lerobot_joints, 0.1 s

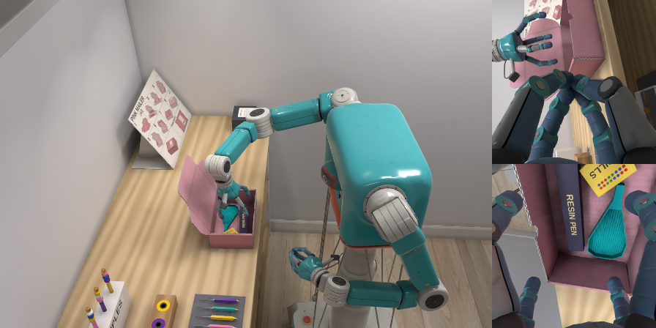R joints 74 22 -63 74 82 -104 117, 456 -74 976, -21 -10 -97, 61 -79 -5, 112, tips 0 -63 123, 63 0 123, 0 63 123, -63 0 123. L joints -30 7 1 136 80 -68 -18, 267 152 963, 49 -85 -19, -72 -27 -64, 0, tips 0 6 123, 9 0 124, 0 -5 123, -9 0 123. Torso joints 514. Base. Camera 393 1160 2196, 1 -77 -64, -100 3 -5
{"right_j1.pos": 74.0, "right_j2.pos": 21.7, "right_j3.pos": -62.6, "right_j4.pos": 74.4, "right_j5.pos": 82.3, "right_j6.pos": -104.1, "right_j7.pos": 116.6, "right_grip.pos": 89, "right_thumb_x.pos": 0.0, "right_thumb_y.pos": -62.8, "right_thumb_z.pos": 123.2, "right_index_x.pos": 62.6, "right_index_y.pos": 0.0, "right_index_z.pos": 123.2, "right_middle_x.pos": 0.0, "right_middle_y.pos": 62.7, "right_middle_z.pos": 123.3, "right_ring_x.pos": -62.7, "right_ring_y.pos": 0.0, "right_ring_z.pos": 123.4, "left_j1.pos": -30.5, "left_j2.pos": 7.2, "left_j3.pos": 1.0, "left_j4.pos": 135.9, "left_j5.pos": 80.3, "left_j6.pos": -68.4, "left_j7.pos": -18.5, "left_grip.pos": 0, "left_thumb_x.pos": 0.0, "left_thumb_y.pos": 5.6, "left_thumb_z.pos": 123.0, "left_index_x.pos": 8.9, "left_index_y.pos": 0.0, "left_index_z.pos": 124.4, "left_middle_x.pos": 0.0, "left_middle_y.pos": -5.3, "left_middle_z.pos": 123.3, "left_ring_x.pos": -8.8, "left_ring_y.pos": 0.0, "left_ring_z.pos": 123.3, "t1.pos": 513.8, "forward.pos": 0.0, "left.pos": 0.0, "turn_left.pos": 0.0}

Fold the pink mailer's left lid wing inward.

{"right_j1.pos": 74.7, "right_j2.pos": 19.6, "right_j3.pos": -63.0, "right_j4.pos": 73.2, "right_j5.pos": 82.0, "right_j6.pos": -104.2, "right_j7.pos": 115.9, "right_grip.pos": 89, "right_thumb_x.pos": 0.0, "right_thumb_y.pos": -62.2, "right_thumb_z.pos": 123.0, "right_index_x.pos": 61.7, "right_index_y.pos": 0.0, "right_index_z.pos": 122.9, "right_middle_x.pos": 0.0, "right_middle_y.pos": 63.1, "right_middle_z.pos": 123.3, "right_ring_x.pos": -62.9, "right_ring_y.pos": 0.0, "right_ring_z.pos": 123.4, "left_j1.pos": -30.8, "left_j2.pos": 6.8, "left_j3.pos": 0.7, "left_j4.pos": 136.0, "left_j5.pos": 79.8, "left_j6.pos": -68.0, "left_j7.pos": -18.4, "left_grip.pos": 0, "left_thumb_x.pos": 0.0, "left_thumb_y.pos": 0.6, "left_thumb_z.pos": 120.8, "left_index_x.pos": 2.9, "left_index_y.pos": 0.0, "left_index_z.pos": 121.4, "left_middle_x.pos": 0.0, "left_middle_y.pos": 0.9, "left_middle_z.pos": 119.9, "left_ring_x.pos": -3.5, "left_ring_y.pos": 0.0, "left_ring_z.pos": 121.1, "t1.pos": 513.8, "forward.pos": 5.8, "left.pos": 1.4, "turn_left.pos": -1.8}
